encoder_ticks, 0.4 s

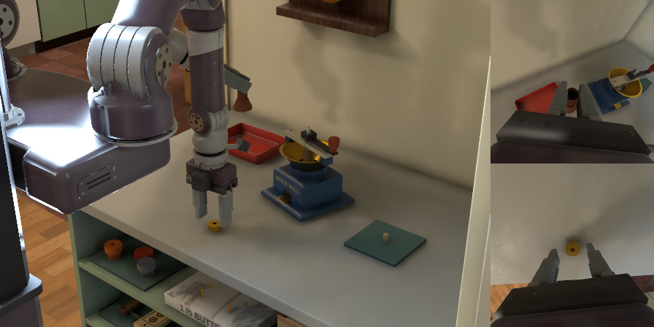R joints -22 55 40 85 -66 0 -96, 361 -68 35, 0 -1 -100, 8 -100 1, 53. L joints 1 52 32 70 118 42 26, 631 73 206, 61 -57 -54, -68 -73 0, 22. Torso joints 821. Base. Camera -704 -1054 896, 68 57 -46, 64 -77 -2
1796,2669,2501,3018,1295,2053,956,53,2065,2645,2418,2846,3392,2524,2346,22,821,0,0,2048

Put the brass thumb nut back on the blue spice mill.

1795,2701,2522,2965,1293,2053,958,43,2065,2644,2418,2846,3392,2525,2345,1,821,0,0,2048
